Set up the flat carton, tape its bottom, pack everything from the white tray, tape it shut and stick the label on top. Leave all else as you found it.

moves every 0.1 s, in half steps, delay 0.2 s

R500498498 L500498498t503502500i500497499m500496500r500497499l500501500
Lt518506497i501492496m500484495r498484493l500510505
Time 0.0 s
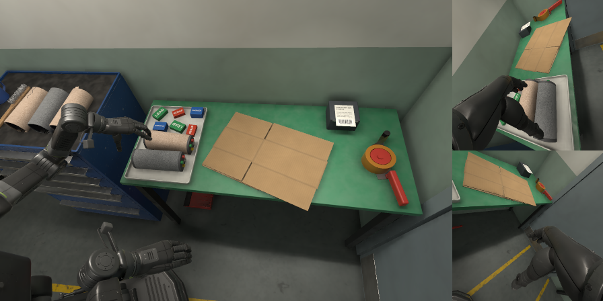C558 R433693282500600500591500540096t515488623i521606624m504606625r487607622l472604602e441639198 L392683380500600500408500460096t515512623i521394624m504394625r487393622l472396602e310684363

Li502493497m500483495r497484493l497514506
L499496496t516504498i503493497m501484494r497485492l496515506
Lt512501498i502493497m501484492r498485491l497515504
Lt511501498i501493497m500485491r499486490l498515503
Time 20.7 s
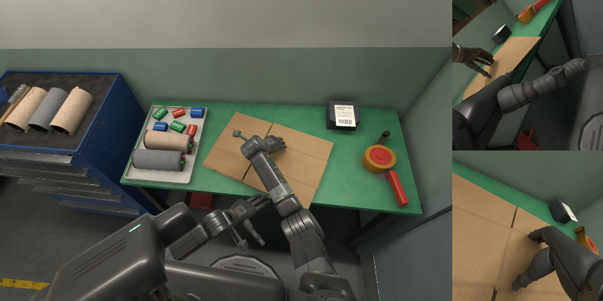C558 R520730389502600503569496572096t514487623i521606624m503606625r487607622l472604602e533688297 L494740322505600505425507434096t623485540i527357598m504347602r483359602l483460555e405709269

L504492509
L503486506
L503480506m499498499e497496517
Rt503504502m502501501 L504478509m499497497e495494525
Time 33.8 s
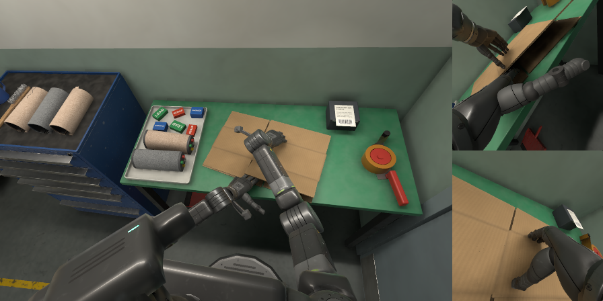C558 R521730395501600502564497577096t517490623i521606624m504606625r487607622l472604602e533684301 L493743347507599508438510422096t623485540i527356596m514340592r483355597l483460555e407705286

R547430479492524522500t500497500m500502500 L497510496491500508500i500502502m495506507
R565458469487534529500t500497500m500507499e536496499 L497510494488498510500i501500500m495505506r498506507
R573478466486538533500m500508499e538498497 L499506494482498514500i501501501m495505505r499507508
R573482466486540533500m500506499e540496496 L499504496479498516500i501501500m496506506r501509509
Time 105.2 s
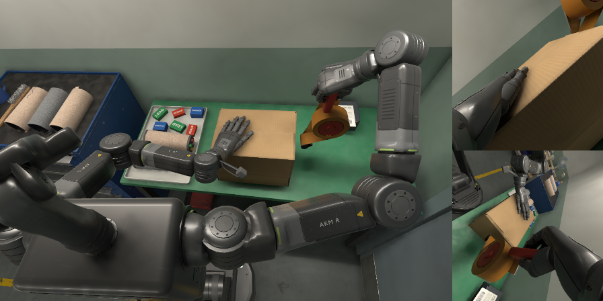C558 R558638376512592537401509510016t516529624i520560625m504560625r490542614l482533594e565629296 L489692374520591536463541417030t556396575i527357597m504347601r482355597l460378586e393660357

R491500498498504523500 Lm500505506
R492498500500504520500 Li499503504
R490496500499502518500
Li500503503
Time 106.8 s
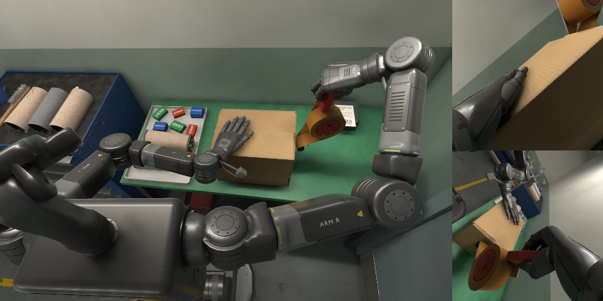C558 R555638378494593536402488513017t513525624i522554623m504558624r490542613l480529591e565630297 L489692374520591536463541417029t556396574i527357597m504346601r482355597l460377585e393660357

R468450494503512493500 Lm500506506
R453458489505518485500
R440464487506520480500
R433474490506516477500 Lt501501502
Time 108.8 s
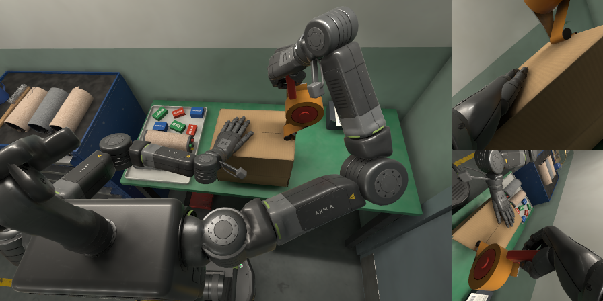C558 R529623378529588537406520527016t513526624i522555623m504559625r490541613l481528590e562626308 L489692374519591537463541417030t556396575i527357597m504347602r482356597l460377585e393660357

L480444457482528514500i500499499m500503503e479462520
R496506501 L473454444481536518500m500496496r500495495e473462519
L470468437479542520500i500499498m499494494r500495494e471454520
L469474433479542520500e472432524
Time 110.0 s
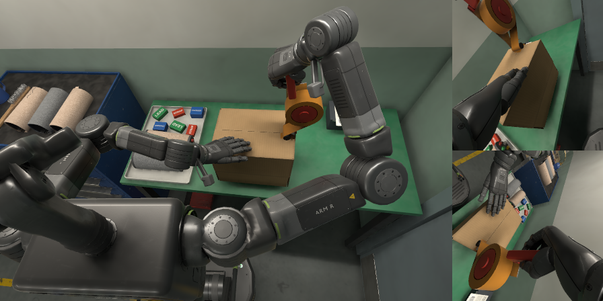C558 R529623378529588537406519527016t513526624i522555623m504559625r490541613l481528590e562626308 L478684350505600504420506441031t556396575i527357597m504344599r483355598l461377585e382644364

L498510500497500505500i500501502m501504505
Lm501505506
Lm502506507r500502502
R498506502 Lr500502503
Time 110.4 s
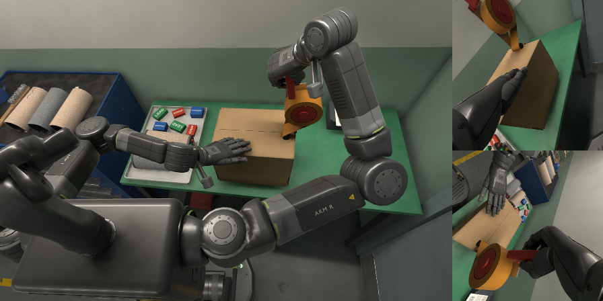C558 R529623378529588537406519527016t513526624i522555623m504559625r490541613l481528590e562626308 L478685350507600505420508441032t556396575i527356596m503343597r482354596l461377585e382646363

R491506504 Lm502507508r500502503
R479506508 L498510500i501501501m502507508
R459506512 Lm503508509r500503503
R442506517
R428506518 Li501502502m503508509r500502502
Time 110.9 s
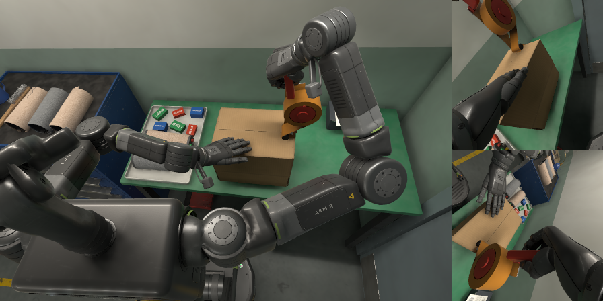C558 R527623379529588537406519527016t513526624i522555623m504559625r490541613l481528590e561626309 L478685350507600505420509441031t556396575i526356596m503344598r482354597l461377585e382646363

R420506517 Lm503509510
R414506516
R414506516 Lm503510511r500502502
R414506516e472492546
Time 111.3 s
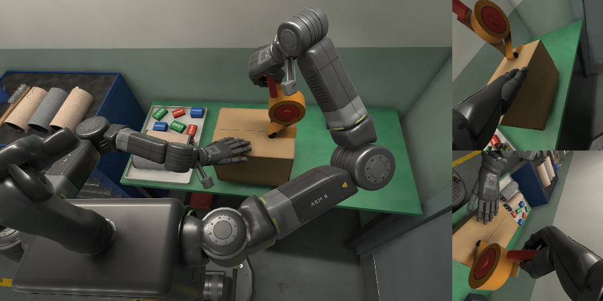C558 R515623382529588537406519528016t513526624i522555623m504559625r490541613l481528590e558626317 L478685350507600506420509441031t556396575i527356597m504344599r482355597l461377585e382646363

R415506514 Lm503511512
R415506514 Li500501501r500502502
R413506514 Lm503512512
R414506516 Lm503512513r500502502
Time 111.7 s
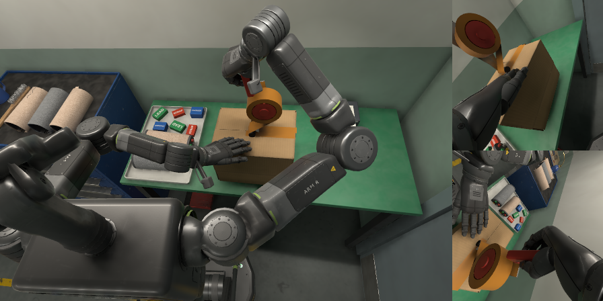C558 R498623384529588537406520527016t513526624i522556623m504559625r490541613l481528590e552624327 L479685350507600506420509441031t556396575i527357597m504345599r482355597l461377585e382646363

R414506516 Lm503512513
R416506516 Li499501501m503513513r500502502
R415506514 Lm503512512
R419506513500500498500 Lm503513513r500502503
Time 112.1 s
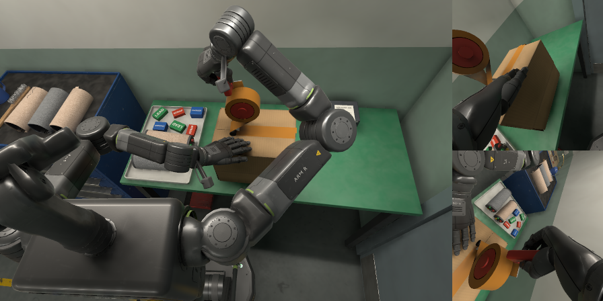C558 R482623387529588537406519527016t513526624i522555623m504559625r490541613l481528590e543621337 L479685350507600506420509441030t556396575i527357597m504345600r482356598l461377585e382646363

R417506512501500494500 Lm503513513
R401510513500504480500 Lr500501502
R384514512500508465500e386442554 Lm503514513r500501501
R378518513500508455500i498483493l504499497e368422545
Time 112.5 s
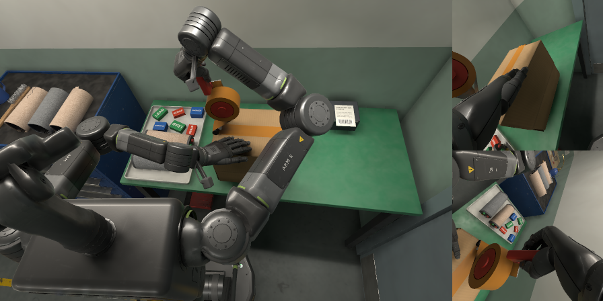C558 R466623390530588537406521527016t513526624i522555623m504559625r490541613l481528590e532618346 L479684350508600506420510441030t556396575i527357597m504346601r483356599l461377585e382646363

R388526509499506451500t501538483i498482492l504498496e367416527 Li500500501m503514513
R402540509497502450500t500537483l504498495e368422513 Li500499499r499500500
R414548508495500450500l504498495e365440505 L497512496m502514514r499500500
R421552511493500452500t499537483i497481492l504499496e360462500 Li500499499
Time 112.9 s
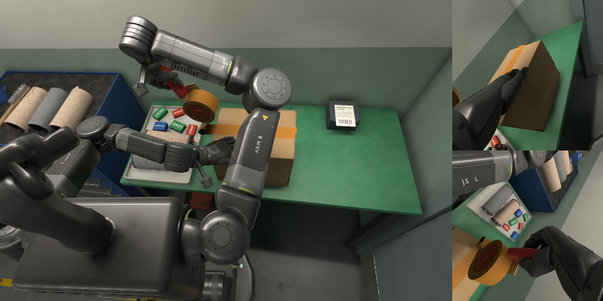C558 R444628393554577533416545531016t517528624i523559624m504560625r490541613l482527588e508606355 L479684350508600506420510441030t556396575i526357598m505346601r483356599l461377585e382646363

R427550510493500454500r500501500l504499497e360476492 Lm501514514r499500500
R444538507495500464500e388490489 Lm501515514
R464522503497498476500 Li500501501r499500500
R485510499 Li500501500m500515515
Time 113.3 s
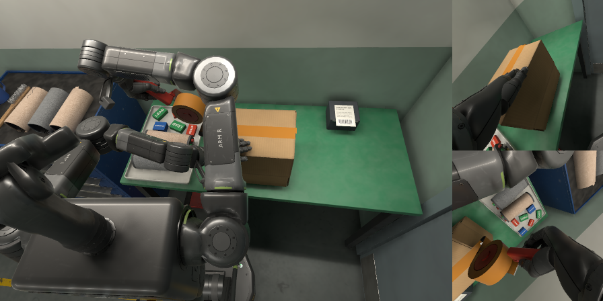C558 R429637395577557529436571528016t517529624i522559624m504560625r490541613l483527587e480597355 L478684350508600506420510441031t556396575i527356596m505346601r483356598l461377585e382646363

Lm500516515
R504498497500500498500 Lm500516515
Lm500516515
Lr501500500
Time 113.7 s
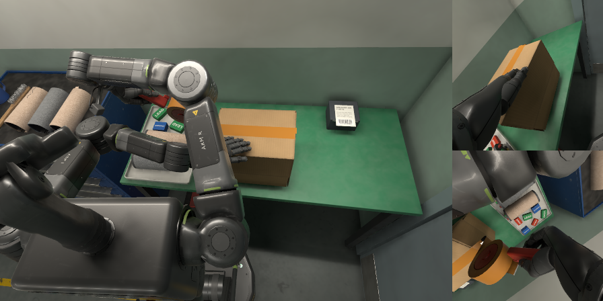C558 R424641396582550529443578527016t517529624i522559625m504560625r490542613l483526587e471597354 L478684350508600506420510441030t556396575i527357597m505346601r482355598l461377585e382646363

R503496495 Lm500516515
R508496490
R519494484499500496500
R530494476
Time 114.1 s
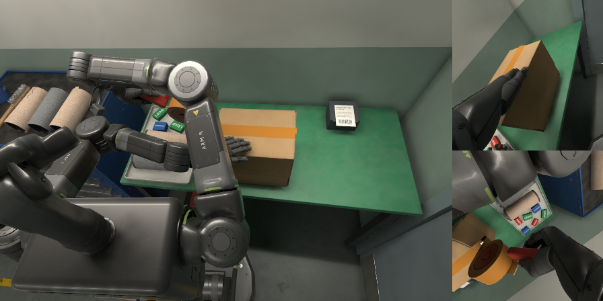C558 R424641396582550529443578527016t517529624i522559625m504560625r490542613l483526587e471597354 L478684350508600506420510441030t556396575i527357596m505346601r482355598l461377585e382646363

R538494472
R540494474499500496500e542484496
R533496480498502490500e521484494
R514500489496502480500e486488492 Lm500517515
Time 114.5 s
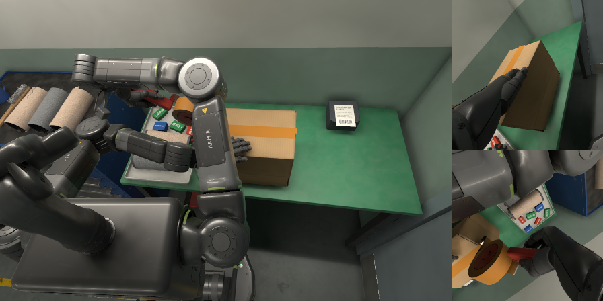C558 R430640391582549530444578527016t517529624i522559625m504560625r490542613l483526587e477596355 L479684350508600506420510441030t556396575i527357596m505346601r483355598l461377585e382646363

R501502496495500474500r500499499
R496500499496500476500r500498499l504499497
R500498498499500484500t496536483l504499496
R504498497i498478491m501490496l505498494 Lm499517516
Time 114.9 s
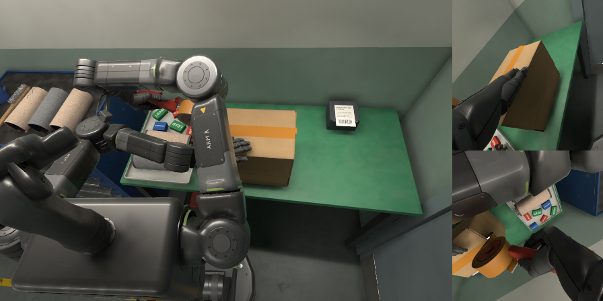C558 R433640390587541529452584525016t519529624i522561625m504559625r490542613l484526586e477594354 L479684350508600506420510441030t556396575i527357596m505347602r483355598l461377585e382646363

Rr499497497 Lm499517516
Rt495535484r499495495
hold
hold
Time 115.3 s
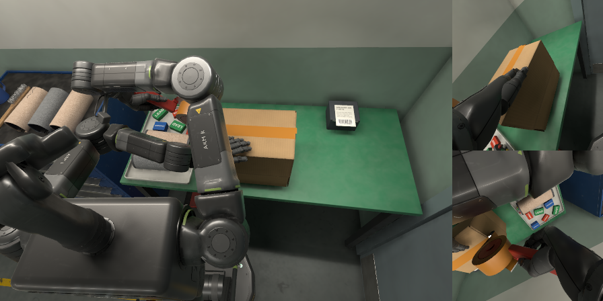C558 R432640390588538529455585526016t520530624i522562625m505559625r490539611l484525584e474594354 L478684350508600506420510441030t556396575i527357596m505346601r483355598l461377585e382646363

R504498499497500493500
R502500502492498491500 Lm499518516
R501502504488494490500
R501502506484492489500
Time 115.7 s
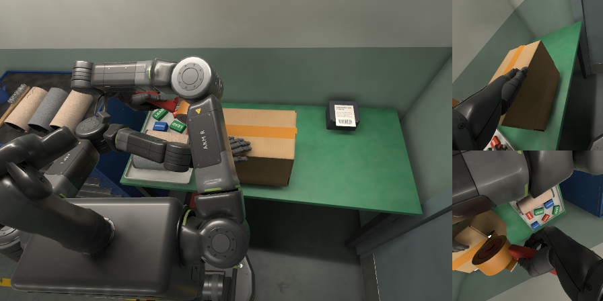C558 R432640390588538529455586524016t520530624i522562625m505559625r489536608l485525584e474594354 L478684350508600506420510441030t556396575i527357596m505346601r483355598l461377585e382646363

R500504508481490487500 Lm499518516
R500504510481488485500
R500504510481488485500
R501502508481490485500 Lm499518516
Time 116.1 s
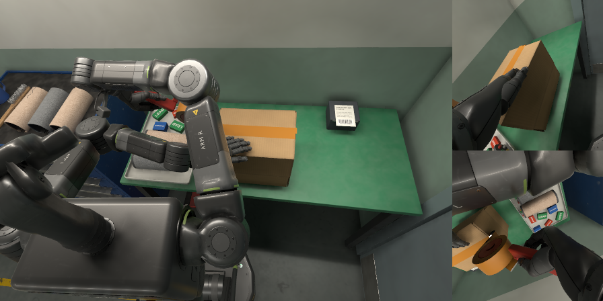C558 R431642392587538530457589513016t520530624i522562625m505559625r489536608l485524584e472596354 L479684350508600506419510442030t556396575i527357596m504346602r483355598l461377585e382646363

R503502506485492487500
R505500503490494488500
R506498501
hold
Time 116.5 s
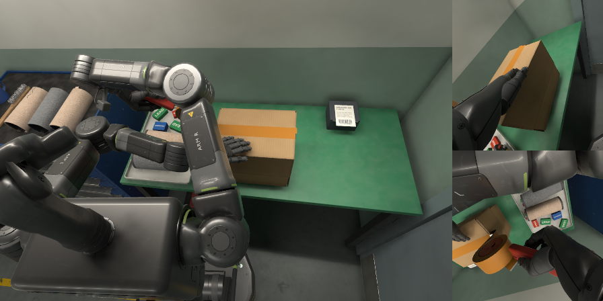C558 R430643394587537532461592500016t521530624i522562625m505559625r489536608l485524584e468599354 L478684350508600506419510442030t556396575i527357596m505346602r483355598l461377585e382646363

hold
R507500497
R507506493 Lm499518517
R506518491
R506528491
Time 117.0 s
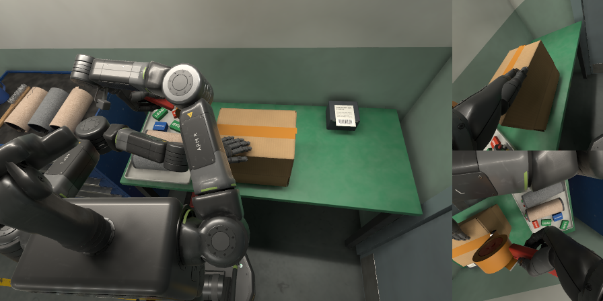C558 R430643394587537533461592499016t521530624i522563625m505559625r489536608l485524584e468599355 L478684350508600506419510442030t556396575i527357596m504346602r483355598l461377585e382646363

R507538493498502490500 Lm499517516
R509538494499502492500 Lm499518516
R517514495501500506500
R528484495503500524500
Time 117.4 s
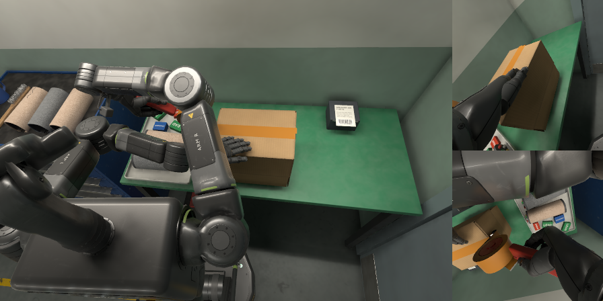C558 R429649393587536532462592499016t521531624i521563625m505559625r489536608l485524584e468602356 L478684350508600506419510442030t556396575i527357596m504346602r483355598l461377585e382646363

R538454495505500536500e597468498 Lm499517515
R539434493504500542500e608464490
R542406494504498540500l504499496e603462483 Lm499518515
R544384496500496535500l505499494e591464477
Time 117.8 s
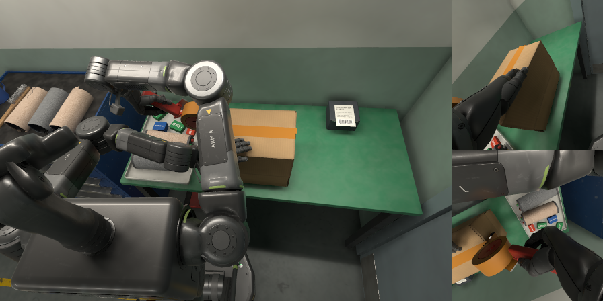C558 R434646392579552534445583501015t521530624i522562625m505559625r489536608l485524583e479600357 L479684350508599506419510442030t556396575i527357596m504347602r483355598l461377585e382646363

R546372497499494529500e578462471 Lm500518515
R546374495499492527500r500498498e565464469 Lm500518515
R544376496499494527500r499496496e557470469 Lm500518516
R540386494499494527500r499494494e547474471 Lm500519516
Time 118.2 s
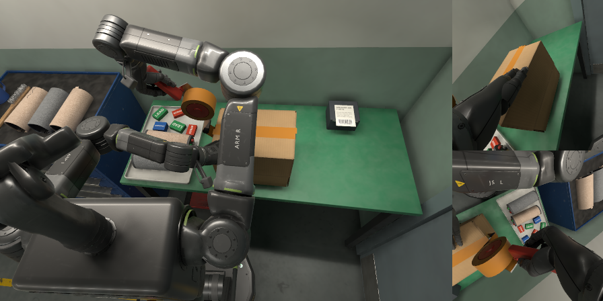C558 R443625392562569537425567499015t520530624i522562625m505558625r489536608l486524582e498593353 L479684350508599506420510442029t556396575i527357596m504347602r483355598l461377585e382646363

R530410496500496520500e532482478
R520440496500498510500e519488484 Lm501518516
R508470499r500498498e508494490 Lm501519517
R500488498500500500500e503498495
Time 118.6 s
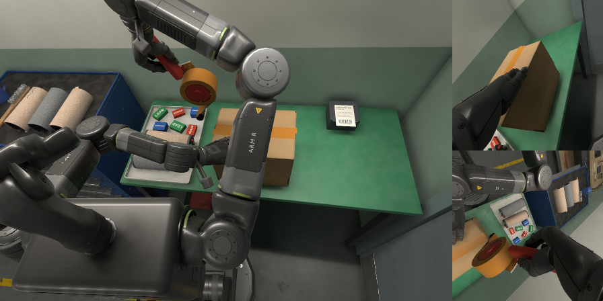C558 R450606391547579539415552496015t520529624i522561625m505558625r489532604l486524582e507588347 L479684350508599506420510441029t556396575i527357596m503347602r483355598l461377585e382646363

R498496498r500499499e502500498 Lm501518516
Re502500498 Lm501517516
hold
Rr500499500
hold
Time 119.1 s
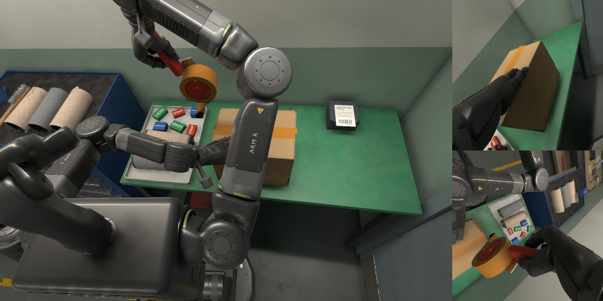C558 R450603391546580539414551496015t520529624i522561625m505558625r489532603l486524582e508587346 L479684350508599506420510441029t556396575i527357596m504347602r483355598l461377585e382646363

R499498496 Lm500516515
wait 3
R512498498501504504500 L496512499
R530500498500512508500 L496510499
R559504499501524518500 L498508498m500517515
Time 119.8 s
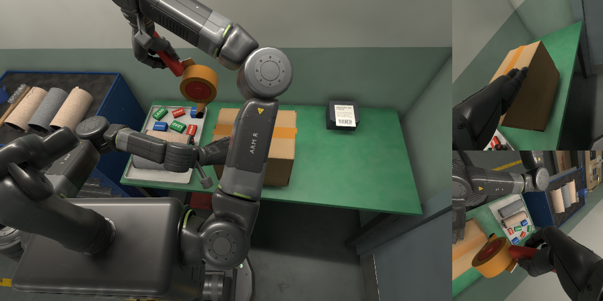C558 R450604391546580539414551497015t520529624i522561625m505558625r489532604l486524582e508587346 L479684350508599506420510441030t556396575i527357596m504346602r483355598l461377585e382646363

R580508501501534524500 L498504498
R598508502502540530500e601536462 L498502498m500516514
R602508501502544530500e599536453 L495500497
R604508499504546530500e597540445 L495498497m500513511
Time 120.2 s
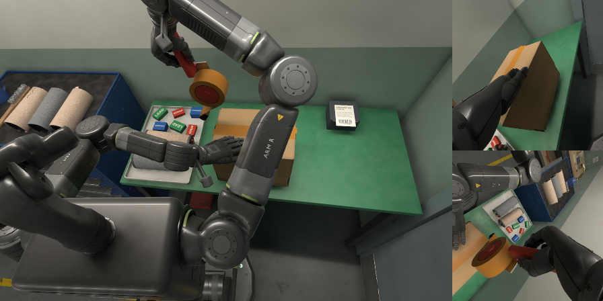C558 R463606391541585532409539513015t520529624i522561625m505558625r489532604l486524582e520591344 L479683350507600506420509441029t556396575i527357596m505348604r483355598l461377585e382645364

R602510499505546526500e587540443 L493496497
R600508501507546525500 L493494497
R600510501508548523500 L493494497m499509508
R602512501510548522500 L496494499m499507506
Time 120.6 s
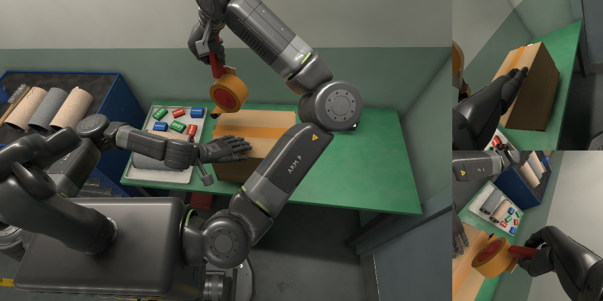C558 R484609391531592524411519542015t520529624i522561625m505558625r489532604l486524582e539599334 L479682350506600505419508441027t556396575i527357596m505352607r483355598l461377585e382644364

R604512499510548520500 L496492499m499506505
R603514497512548520500 L496490499
R603514495512550520500 L498488498m499503503
R602518493512550518500e544534420 L498488498m499501502
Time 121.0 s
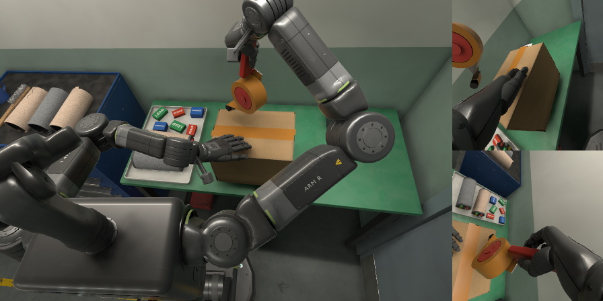C558 R505612392523595521429502570016t520529624i522560625m505558625r489532604l486524582e552607321 L478681350505600504419506441025t556396575i527357596m505356610r483355598l461377585e383643364

R606520492511550516500 L498488498
R608522492509550517500 L498486498m500493493
R610526491507552515500 L498486498
R612528491503552516500 L498486498m501493493
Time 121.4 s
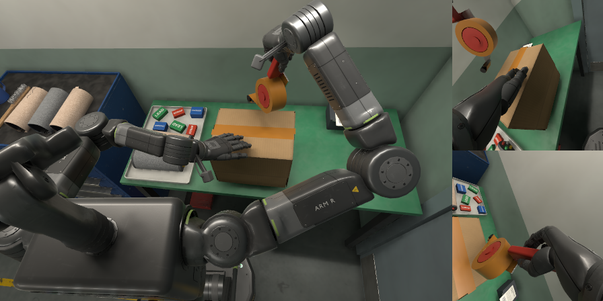C558 R526617391519596522457488590016t520529624i522560625m505558625r489532604l486524582e561615306 L478679350504600503420505441024t556396575i527357596m504357613r483355598l461377585e383642364

R616534488501554514500 L498488498m501494494
R616536488499554515500 L498488498
R615540486496552513500 L498488498
R618544488494552511500 L498488498e501478504
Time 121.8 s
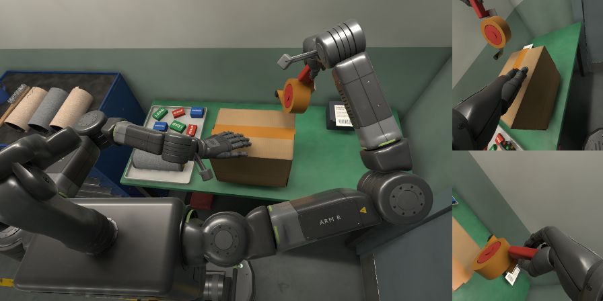C558 R549624389516597518494483598016t519529624i522560625m505558625r489532604l486524581e565620295 L478676350504600503420505441029t556396575i527357596m505348603r483355598l461377585e383641364

R617548486492552510500 L497488496e503470504
R615550486490552510500 L498486498e503468504
R615550484490552512500 L498486498e504474501
R615554484492554512500 L496488499e502480502
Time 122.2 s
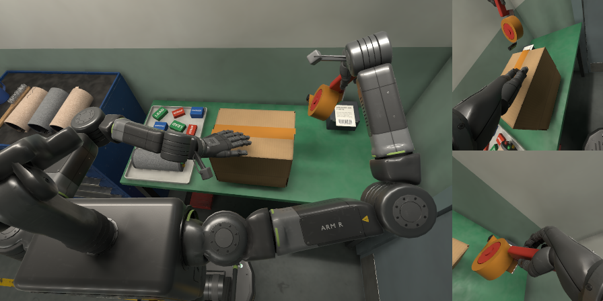C558 R573634386512599508530489595016t519529624i522560625m505558625r489532604l486524581e566624290 L478674350504600503420505441030t556396575i527357596m505346602r483355598l461377585e383637365

R615556482494554509500 L496488499
R610560481494554509500 L498488498
R610564481496554509500 L498486498
R608568479500554510500e493500528 L498488498
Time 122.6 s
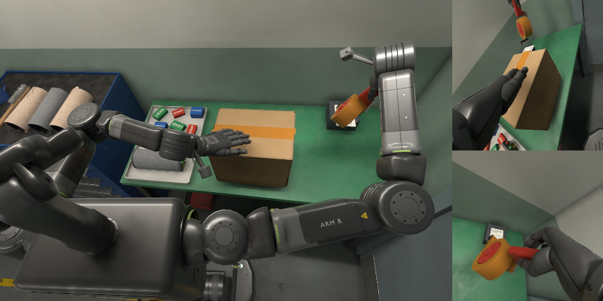C558 R597646383505600498563498578016t519529624i522560625m505558625r489532604l485524581e566625291 L478672350504600503420505441030t556396575i527357596m505346602r483355598l461377585e383633365

R608570477502552510500e495500536 L498488498
R601570477504550509500e492504544 L498488498
R593570476504548509500e488506555 L496488499
R570552481503538507500 L496490499
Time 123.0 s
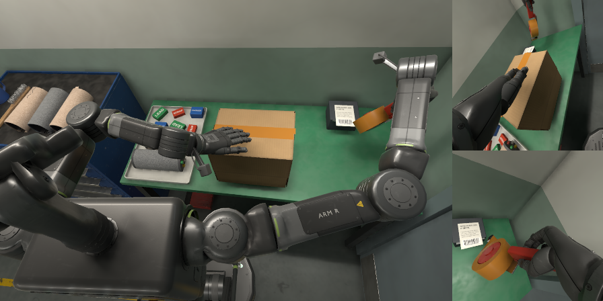C558 R619661378497600497587504550016t519529624i522560625m505558625r489532604l486524581e565625296 L479670350504600503420505441030t556396575i527357596m505346602r483355598l461377585e383632365

R544530487503526504500 L498492498
R517512493 L497496496
R503500495502504500500
hold
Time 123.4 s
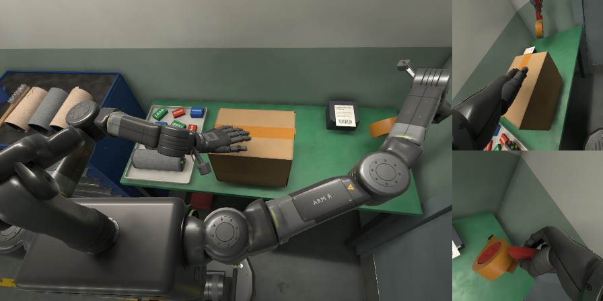C558 R632672375492600499596508528016t519529624i522560625m505558625r489532604l486524581e562626306 L479669350504600503420505441030t556396575i527357596m505346602r483355598l461377585e383631365

hold
hold
R494494499502500502500
L496498499
L494498499
